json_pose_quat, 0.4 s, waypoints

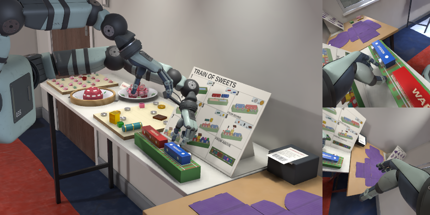R 550 -89 328, 0 0 -100, 100 0 0, 81, tips 13 -10 103, 18 89 104, 3 90 105, -11 90 102. L 602 174 70, -44 -21 -87, -60 80 11, 22, tips 12 -15 105, 13 -63 105, 6 -36 62, -8 -34 56. Base. Camera 729 -1238 685, -12 94 -33, 99 13 1
{"right": {"position": [0.550, -0.089, 0.328], "rotation": [0.000, 0.707, 0.707, -0.001], "gripper": 0.081, "thumb": [0.013, -0.010, 0.103], "index": [0.018, 0.089, 0.104], "middle": [0.003, 0.090, 0.105], "ring": [-0.011, 0.090, 0.102]}, "left": {"position": [0.602, 0.174, 0.070], "rotation": [0.252, 0.319, -0.913, 0.030], "gripper": 0.022, "thumb": [0.012, -0.015, 0.105], "index": [0.013, -0.063, 0.105], "middle": [0.006, -0.036, 0.062], "ring": [-0.008, -0.034, 0.056]}, "base": [0.000, 0.000, 0.000]}

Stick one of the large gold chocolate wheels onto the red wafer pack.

{"right": {"position": [0.550, -0.088, 0.328], "rotation": [0.000, 0.707, 0.707, -0.002]}, "left": {"position": [0.553, 0.320, 0.116], "rotation": [0.100, 0.353, -0.930, -0.006], "gripper": 0.030, "thumb": [0.012, -0.009, 0.105], "index": [0.012, -0.068, 0.105], "middle": [0.006, -0.036, 0.061]}}
